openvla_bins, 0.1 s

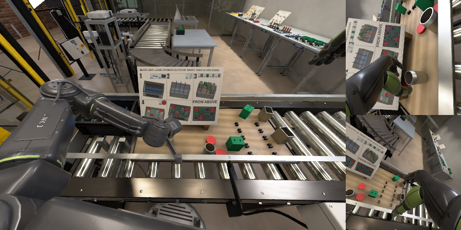R 355 -98 253, 0 68 73, 18 -72 67, 96, tips 15 -12 123, 21 106 124, 4 106 125, -13 107 122, -28 104 102. L -14 90 555, -27 38 88, -76 48 -44, 40, tips 15 -9 125, 15 -84 126, 6 -44 75, -10 -40 66, -21 -39 60. Base. Head 10 47. Camera 555, 0 -68 -73

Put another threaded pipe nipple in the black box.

128 128 128 128 128 128 255 128 128 128 128 128 128 128 128 128 128 128 128 128 128 128 128 132 132 127 127 129 104 128 128 128 128 128 128 128 128 128 128 128 128 128 128 128 128 128 128 128 128
